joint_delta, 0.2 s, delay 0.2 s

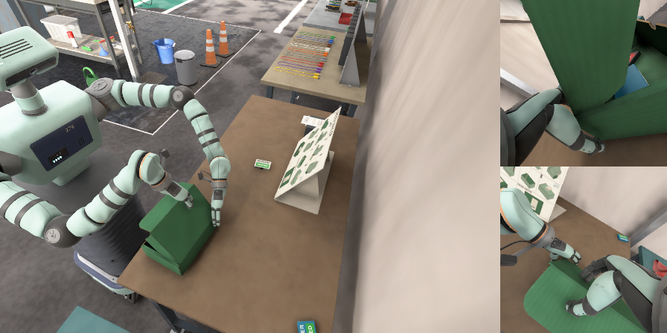R joints 76 13 -33 82 87 -126 110, 545 56 990, -27 26 -93, 96 0 -28, 46, tips 13 11 105, 18 70 105, 3 70 105. L joints 99 44 -123 68 9 27 78, 634 122 848, 10 -18 -98, -48 85 -21, 61, tips 13 -3 105, 18 -76 105, 4 -76 105. Torso joints 219. Base. Camera 965 -314 1695, -29 63 -72, 89 46 4

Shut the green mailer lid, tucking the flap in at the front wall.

R402523429671291580501481t500512499i500495499m500498500 L499497499494499504500501t500500500i500499500m500500500 B500500500
